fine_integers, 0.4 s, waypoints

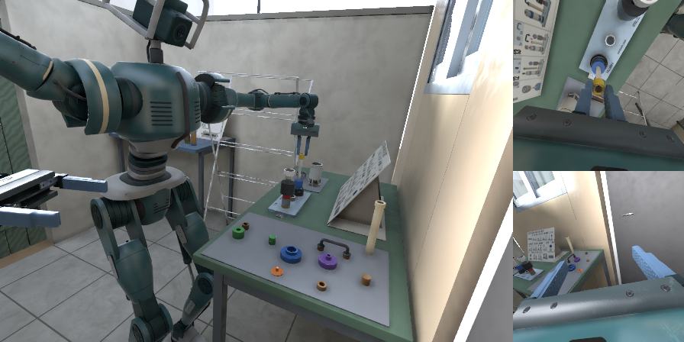R 320 -362 264, 82 57 -4, 57 -82 0, 110. L 317 477 199, 1 -1 -100, -92 -39 0, 21. Base. Camera 759 -516 458, -53 79 -31, 82 57 7
32030,-36170,26404,-19135,-6010,-18434,11000,31675,47738,19939,26133,-17401,181,2074,0,0,0

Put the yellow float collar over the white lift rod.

32030,-36170,26397,-19135,-6008,-18433,11000,31632,47711,16043,26142,-17399,183,175,3,-2,-1
